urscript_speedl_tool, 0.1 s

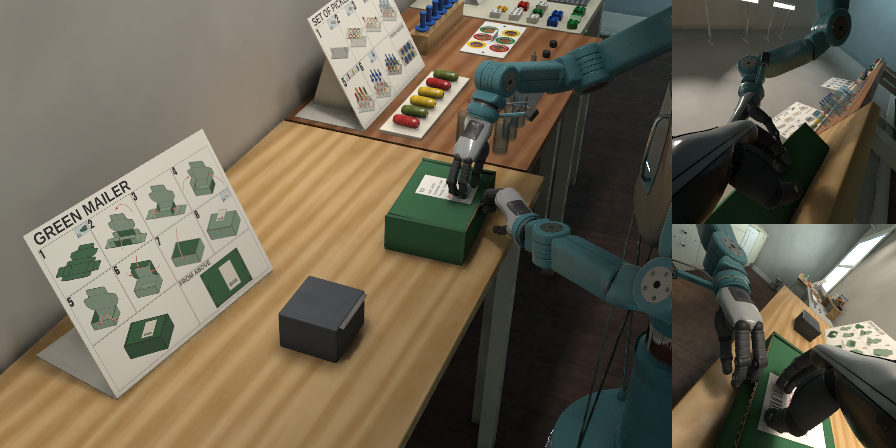R 261 970 1589, -2 100 -1, -61 -2 -80, 33, tips 15 23 124, 21 71 126, 4 71 125. L 312 1014 1540, -26 74 62, 28 67 -69, 26, tips 15 -26 125, 21 -67 125, 4 -67 125. Base. Camera 1912, 0 55 83, 100 0 0

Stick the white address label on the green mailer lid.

speedl(in_tool([-0.009, 0.005, -0.003, 0.00, 0.00, 0.00]), a=5) # right
rq_move(161) # right
set_thumb([0.000, 0.000, 0.000]) # right
set_index([0.000, 0.000, 0.000]) # right
set_middle([0.000, 0.000, 0.000]) # right
speedl(in_tool([0.000, 0.000, 0.000, 0.00, 0.00, 0.00]), a=5) # left
rq_move(186) # left
set_thumb([0.000, 0.000, 0.000]) # left
set_index([0.000, 0.000, 0.000]) # left
set_middle([0.000, 0.000, 0.000]) # left
set_base([0.000, 0.000, 0.00])
